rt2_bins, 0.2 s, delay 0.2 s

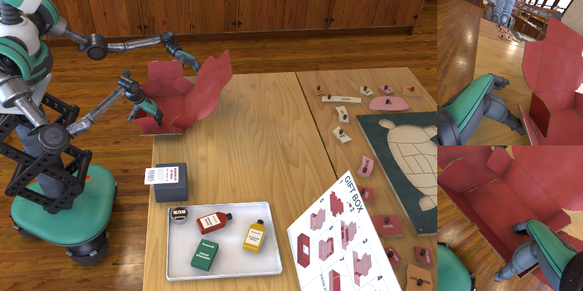R 478 -97 836, -33 6 -94, 90 33 -29, 96, tips 15 -13 122, 21 104 125, 5 103 125, -12 105 122, -28 105 102. L 671 193 858, -1 -84 -54, -100 -4 8, 96, tips 15 12 123, 21 -106 124, 4 -106 126, -13 -106 122, -28 -105 102. Base. Camera 715 -1466 1892, 4 75 -66, 100 -6 -1

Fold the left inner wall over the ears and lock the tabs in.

0 140 129 127 128 130 128 0 128 128 128 128 128 128 128 129 128 129 129 128 128 128 128 135 129 128 129 127 128 0 128 128 128 128 128 128 128 128 128 128 128 128 128 128 128 128 128 128
